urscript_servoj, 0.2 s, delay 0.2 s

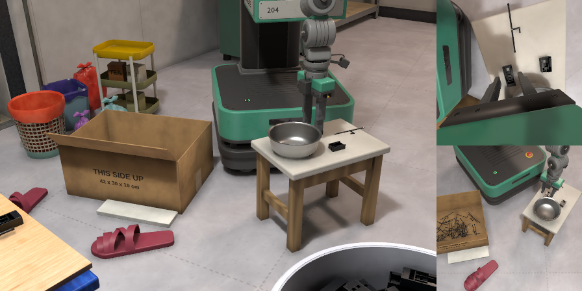R joints -3 36 41 83 0 20 71, 471 20 299, 0 0 -100, 93 37 0, 45. Torso joints 182. Camera 1739 -322 897, -89 5 -46, 7 100 -3
servoj([-0.0502, 0.6249, 0.7174, 1.4540, 0.0031, 0.3479, 1.2404])
rq_move(150)
set_torso([0.182])

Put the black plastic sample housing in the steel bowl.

servoj([-0.0512, 0.6910, 0.7247, 1.4066, 0.0033, 0.3164, 1.2413])
rq_move(208)
